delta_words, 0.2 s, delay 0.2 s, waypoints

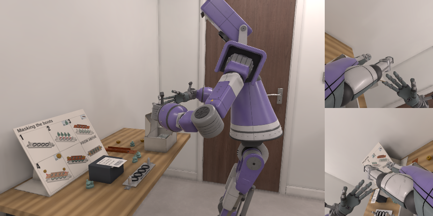R 115 228 1468, 6 2 -100, -98 18 -5, 49, tips 69 87 87, 34 146 93, 6 157 98, -24 148 93. L 38 228 1252, 68 2 73, 72 -17 -67, 49, tips 69 -88 86, 34 -146 93, 6 -157 98, -25 -151 86. Base. Camera 511, 0 19 98, 100 1 0

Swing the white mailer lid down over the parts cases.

R left 10 up 10 away 50 tipaway 4 ccw 4 tipright 20 close 1t500500500i500500500m500500500r501500500 L left 40 up 10 near 30 tipnear 16 cw 5 tipright 14 open 1t500500500i500500500m500500500r502502507 B500500500
